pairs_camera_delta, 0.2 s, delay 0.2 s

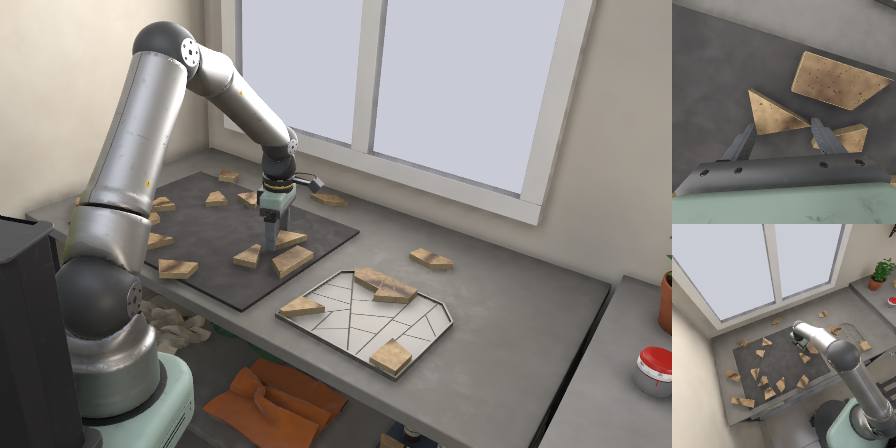R -132 28 1348, -6 88 46, -25 44 -87, 77. Base. Camera 685, 6 -88 -46

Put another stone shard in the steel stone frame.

position x=+2 y=-15 z=-9 rotation rx=+0.0 ry=-0.6 rz=-0.3 grip=-10 | base forward=+0 left=+0 turn_left=+0.0
